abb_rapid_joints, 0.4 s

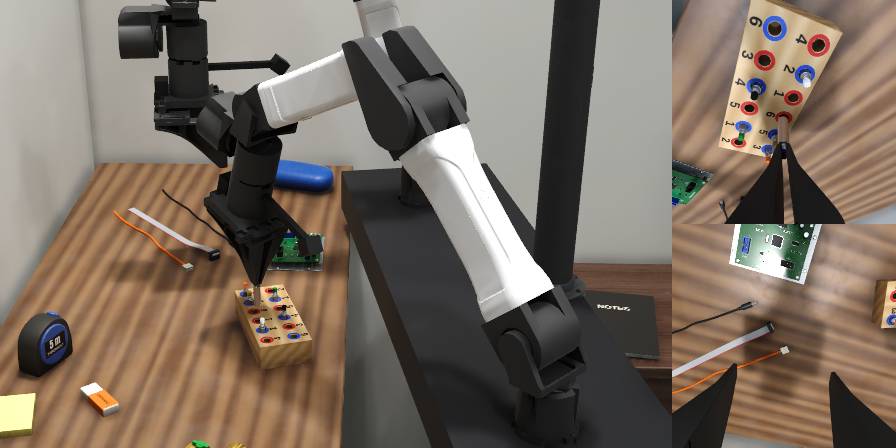R joints -4 15 94 70 89 -3, 359 -319 188, 1 1 -100, 1 100 1, 75. L joints 55 42 75 45 89 -1, 329 -94 92, 16 -27 -95, 83 55 -1, 4. Camera 421 1232 784, -13 -90 -42, -99 15 0
T_ROB_R: MoveAbsJ [-3.5,15.1,93.6,70.4,89.5,-2.7], vmax, fine, tool0;
T_ROB_R: g_MoveTo 75.0;
T_ROB_L: MoveAbsJ [55.4,42.2,74.8,44.9,89.0,-0.7], vmax, fine, tool0;
T_ROB_L: g_MoveTo 4.5;

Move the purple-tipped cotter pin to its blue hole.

T_ROB_L: MoveAbsJ [55.6,30.3,91.1,39.1,89.0,-1.9], vmax, fine, tool0;
T_ROB_L: g_MoveTo 0.0;
